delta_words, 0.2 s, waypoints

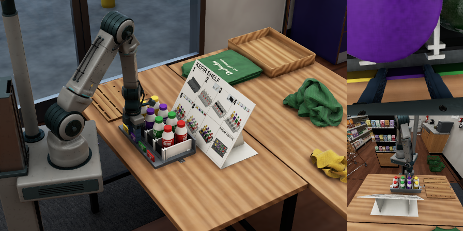R -172 1413 1856, 0 100 0, 52 0 -85, 55. Base. Camera 1438, 0 58 82, 100 0 0

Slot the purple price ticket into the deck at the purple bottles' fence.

R right 0 open 10 B500500500
